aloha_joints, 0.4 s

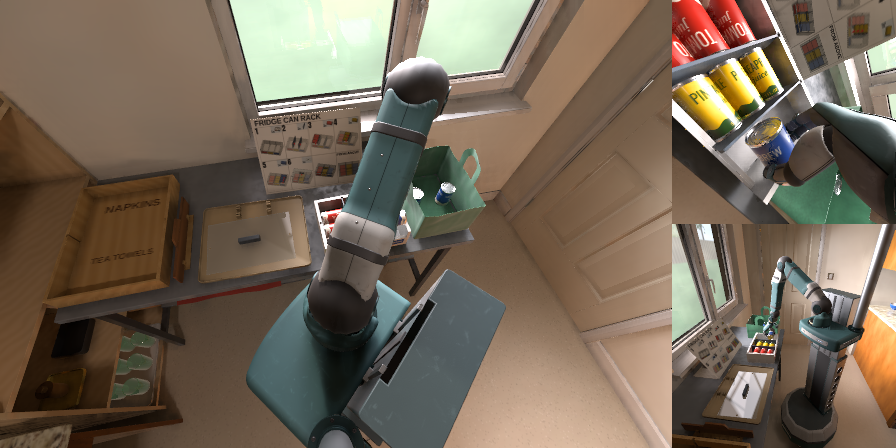R joints 76 49 122 -16 -46, 158 -432 913, -43 -7 -90, 74 -59 -31, 47, tips 15 17 124, 22 79 126, 4 79 125. Torso joints 805. Base. Head -52 58. Camera -18 119 1742, 32 -42 -85, -79 -61 0
[1.318, 0.851, 2.127, -0.278, -0.798, 0.49, 0.015, 0.017, 0.124, 0.022, 0.079, 0.126, 0.004, 0.079, 0.125, 0.805, 0.000, 0.000, 0.000, -0.910, 1.014]

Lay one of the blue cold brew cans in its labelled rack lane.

[1.316, 0.874, 2.138, -0.348, -0.794, 0.34, 0.018, 0.049, 0.115, 0.021, 0.057, 0.121, 0.004, 0.067, 0.122, 0.805, 0.000, 0.000, 0.000, -0.909, 1.014]
